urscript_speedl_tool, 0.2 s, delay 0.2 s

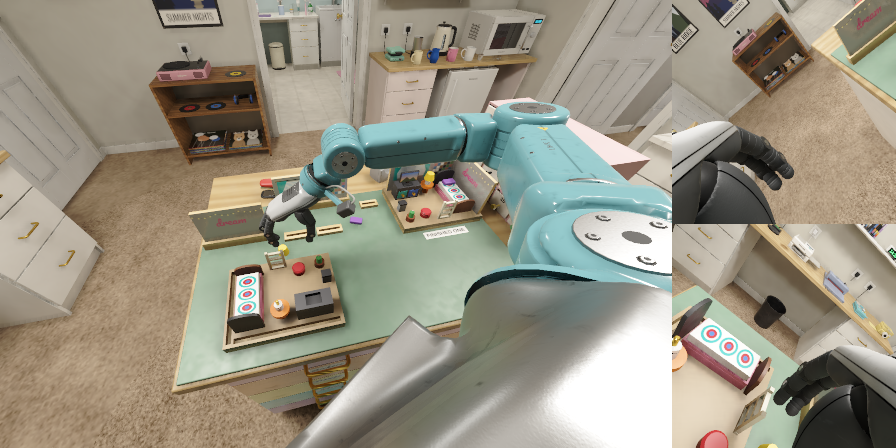R -94 406 337, 0 100 0, -100 0 -7, 56, tips 15 11 125, 24 82 126, 6 82 126. L -459 337 -18, 0 100 1, 37 1 -93, 60, tips 15 -9 125, 24 -84 125, 7 -84 125. Base. Head -42 47. Camera 533, 0 73 68, 100 0 0

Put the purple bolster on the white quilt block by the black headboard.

speedl(in_tool([-0.169, -0.157, 0.014, -0.03, 0.00, 0.25]), a=5) # right
rq_move(108) # right
set_thumb([0.000, 0.000, 0.000]) # right
set_index([0.000, 0.000, 0.000]) # right
set_middle([0.000, 0.000, 0.000]) # right
speedl(in_tool([0.000, 0.000, 0.000, 0.00, 0.00, 0.00]), a=5) # left
rq_move(97) # left
set_thumb([0.000, 0.000, 0.000]) # left
set_index([0.000, 0.000, 0.000]) # left
set_middle([0.000, 0.000, 0.000]) # left
set_base([0.000, 0.000, 0.00])
set_head([0.00, 0.00])
